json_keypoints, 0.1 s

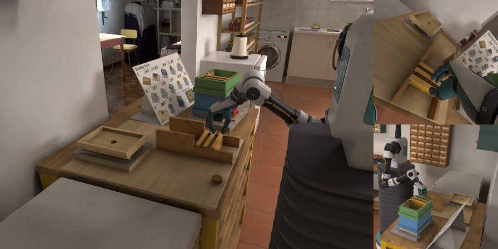R 392 -281 107, 0 0 -100, 100 1 0, 18, tips 15 30 125, 24 63 125, 6 63 125, -10 40 66, -21 39 59. Base. Camera 172 665 572, 31 -85 -42, -94 -35 1
{"arm": {"points": [392.1, -280.9, 226.7, 373.4, -281.3, 106.6, 411.0, -280.9, 106.7], "thumb": [14.9, 30.4, 124.7], "index": [23.7, 63.1, 125.5], "middle": [6.0, 62.9, 125.4], "ring": [-9.7, 40.1, 65.8], "little": [-21.5, 38.8, 59.0]}, "base": [0.0, 0.0, 0.000]}

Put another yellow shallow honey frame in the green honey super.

{"arm": {"points": [393.5, -281.1, 225.5, 374.6, -281.5, 105.4, 412.7, -281.1, 105.5], "thumb": [15.0, 30.6, 124.7], "index": [23.7, 63.0, 125.5], "ring": [-9.8, 39.9, 65.1], "little": [-21.3, 38.8, 59.1]}, "base": [-0.1, -0.1, 0.000]}
